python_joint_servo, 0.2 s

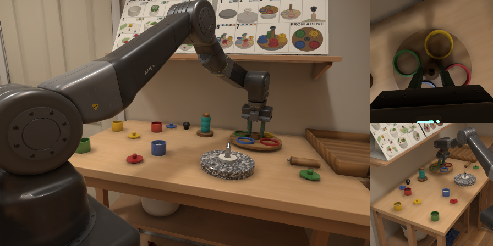R joints 1 69 38 3 57 -9, 835 -72 907, 27 3 -96, 11 -99 0, 38. Torso joints 496. Base. Camera -36 -376 1168, 76 60 -25, 62 -78 3
arm.servo_j([0.020, 1.202, 0.662, 0.046, 1.000, -0.150])
arm.gripper.move(0.038)
torso.move(0.496)
base.move(0.000, 0.000, 0.000)

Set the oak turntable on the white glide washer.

arm.servo_j([0.039, 1.115, 0.807, 0.102, 0.954, -0.345])
arm.gripper.move(0.028)
